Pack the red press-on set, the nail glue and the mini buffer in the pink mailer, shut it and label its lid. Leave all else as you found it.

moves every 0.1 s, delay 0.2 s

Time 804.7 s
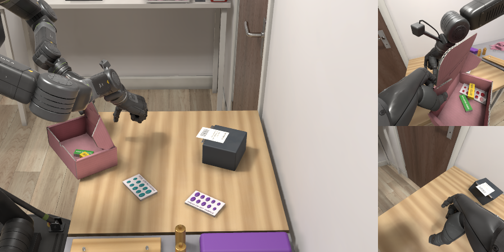C535 R449732596479593529594511532053t515500625i515594625m507543574r490541566l479539559e416656502 L413722589515583446402519502000t520461622i516441624m507455563r490457556l478459551e360685692

hold
hold
hold
hold
hold
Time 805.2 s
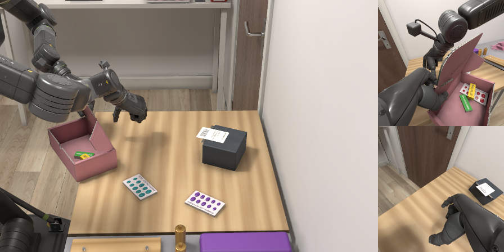C535 R449732596479593529594511532053t515500625i515594625m507543574r490541566l479539559e416656502 L413723589515583447402519502000t522460621i516441624m507455563r490457556l478459551e360686691

hold
R502501497
R503501496
hold
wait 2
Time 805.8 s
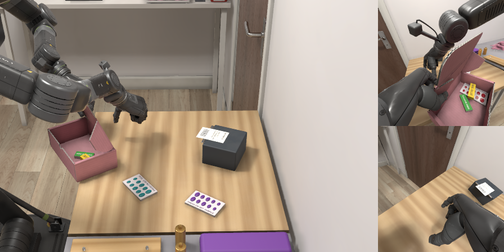C535 R449732595479593529594511532053t515500625i515594625m507543574r490541566l479539559e416656502 L413723589515583447402519502000t522460621i516441624m507455563r490457556l478459551e361686691

R511494490t500504500i500495500 L500513498
R519486479t500510500i500489500 L500511498503500504500
R519480462501501502500t500511500i500488500e498475473 L500510498
R511477450t500511500i500488500 L499508498503501503500
R505477441501501502500t500509500i500495500 L499506498502501503500
